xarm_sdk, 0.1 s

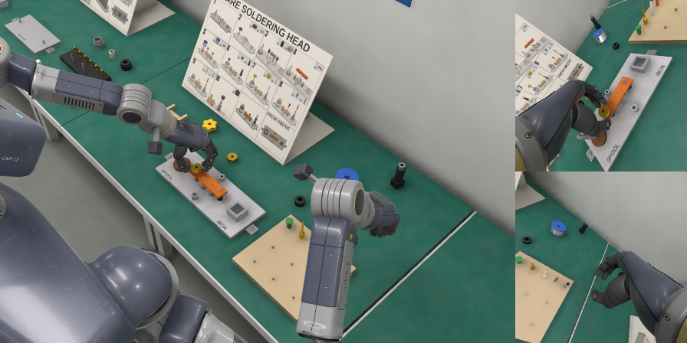R 478 -395 192, 0 0 -100, 97 -26 0, 30, tips 15 24 124, 24 69 125, 6 69 125, -10 40 66, -22 39 59. L 539 56 59, 0 1 -100, -72 69 1, 31, tips 15 -24 125, 24 -69 125, 6 -70 125, -10 -40 66, -22 -39 60. Base. Camera -175 -587 1097, 56 37 -74, 54 -84 0
right.set_servo_cartesian([477.7, -394.6, 192.2, -179.8, 0.0, 75.0])
right.set_gripper_position(265)
right.move_thumb(15.1, 24.3, 124.1)
right.move_index(24.1, 69.2, 125.5)
right.move_middle(5.9, 69.2, 125.3)
right.move_ring(-9.8, 40.3, 65.9)
right.move_little(-21.7, 39.0, 59.4)
left.set_servo_cartesian([538.6, 55.9, 59.0, 179.5, 0.3, -133.9])
left.set_gripper_position(272)
left.move_thumb(15.0, -23.8, 124.5)
left.move_index(23.5, -69.3, 125.2)
left.move_middle(6.5, -69.7, 125.2)
left.move_ring(-10.0, -40.2, 66.1)
left.move_little(-21.6, -38.6, 59.8)
base.move(0.0, 0.0, 0.0)

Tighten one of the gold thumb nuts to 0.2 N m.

right.set_servo_cartesian([477.8, -395.2, 191.6, -179.8, -0.1, 75.0])
right.set_gripper_position(268)
right.move_thumb(14.4, 24.3, 124.1)
right.move_index(24.4, 69.8, 125.4)
right.move_middle(5.9, 69.7, 125.2)
right.move_ring(-9.9, 40.4, 65.7)
right.move_little(-21.5, 39.0, 59.4)
left.set_servo_cartesian([538.6, 54.5, 58.5, 179.3, -0.1, -119.9])
left.set_gripper_position(275)
left.move_thumb(14.9, -23.9, 124.5)
left.move_index(23.5, -69.2, 125.2)
left.move_middle(6.5, -69.6, 125.2)
left.move_ring(-10.0, -40.0, 66.1)
left.move_little(-21.4, -38.6, 59.8)
base.move(-0.1, 0.3, 0.0)
